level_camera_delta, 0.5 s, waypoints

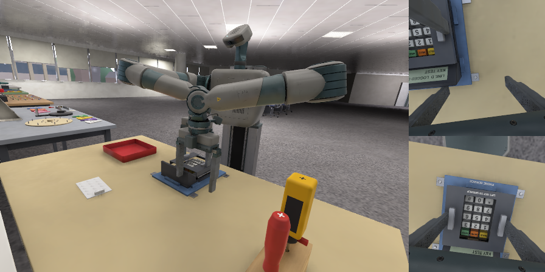R -23 307 735, 0 100 0, 77 0 -63, 125. L -15 311 563, -3 100 0, 80 2 -60, 128. Base. Camera 376, 1 27 96, 100 -5 0

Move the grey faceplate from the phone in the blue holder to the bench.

R500493501500499501490 L498499498500505498501 B500500500
